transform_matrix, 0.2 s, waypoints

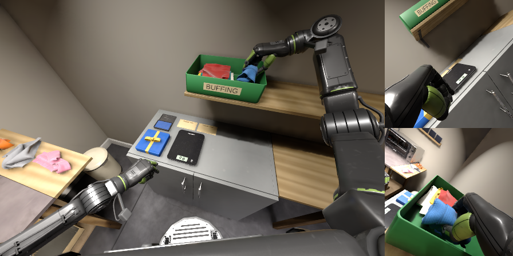R 582 -266 1209, 11 38 -92, 34 86 39, 4, tips 17 34 123, 16 61 124, 7 45 63, -10 43 56, -22 41 51. L 346 133 892, 34 -34 -88, -63 61 -48, 0, tips 21 -44 81, 17 -48 125, 6 -43 74, -10 -40 66, -22 -39 60. Base. Camera 101 -7 1443, 66 -5 -75, -8 -100 0
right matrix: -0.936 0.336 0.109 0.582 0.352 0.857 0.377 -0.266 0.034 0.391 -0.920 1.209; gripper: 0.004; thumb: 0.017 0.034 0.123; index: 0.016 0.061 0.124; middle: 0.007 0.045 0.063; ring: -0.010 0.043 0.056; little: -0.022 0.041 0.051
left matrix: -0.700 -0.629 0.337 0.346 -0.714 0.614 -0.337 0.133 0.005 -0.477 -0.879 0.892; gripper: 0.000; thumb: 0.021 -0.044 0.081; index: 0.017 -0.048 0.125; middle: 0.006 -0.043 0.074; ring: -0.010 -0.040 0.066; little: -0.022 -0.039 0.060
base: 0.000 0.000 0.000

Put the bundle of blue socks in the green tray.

right matrix: -0.935 0.338 0.104 0.581 0.352 0.860 0.370 -0.266 0.036 0.382 -0.923 1.210; gripper: 0.000; thumb: 0.016 0.040 0.121; index: 0.017 0.054 0.122; ring: -0.011 0.043 0.056
left matrix: -0.700 -0.629 0.337 0.346 -0.714 0.613 -0.338 0.133 0.006 -0.477 -0.879 0.892; thumb: 0.021 -0.045 0.080; index: 0.017 -0.047 0.124
